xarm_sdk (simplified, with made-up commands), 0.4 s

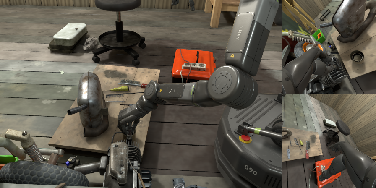R 604 5 603, 0 0 -100, 100 0 0, 96, tips 15 -12 123, 21 106 124, 4 106 125, -13 107 122, -28 104 102. L 409 495 250, -1 0 -100, -71 -70 0, 1, tips 17 -38 125, 24 -52 125, 6 -55 125, -10 -40 60, -21 -40 54. Camera -199 960 965, 62 -53 -58, -65 -76 0
right.set_servo_cartesian([603.5, 5.5, 602.9, -179.9, 0.1, 90.0])
right.set_gripper_position(850)
right.move_thumb(14.9, -12.0, 123.1)
right.move_index(21.1, 105.6, 124.2)
right.move_middle(3.9, 106.3, 125.3)
right.move_ring(-12.6, 106.7, 121.6)
right.move_little(-28.2, 104.4, 102.2)
left.set_servo_cartesian([408.5, 494.9, 249.8, 179.9, 0.3, -45.3])
left.set_gripper_position(8)
left.move_thumb(17.3, -37.6, 124.5)
left.move_index(23.7, -52.5, 124.8)
left.move_middle(5.7, -54.6, 125.2)
left.move_ring(-9.5, -40.3, 60.3)
left.move_little(-21.1, -39.8, 54.3)

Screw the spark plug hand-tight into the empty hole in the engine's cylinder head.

right.set_servo_cartesian([603.6, 5.3, 602.6, -179.9, 0.1, 90.0])
left.set_servo_cartesian([408.7, 495.2, 248.7, 180.2, -0.1, -92.0])
left.set_gripper_position(5)
left.move_thumb(13.6, -49.4, 120.7)
left.move_index(23.2, -50.7, 124.0)
left.move_middle(5.6, -48.7, 122.4)
left.move_ring(-9.5, -40.8, 57.5)
left.move_little(-21.0, -40.4, 52.7)
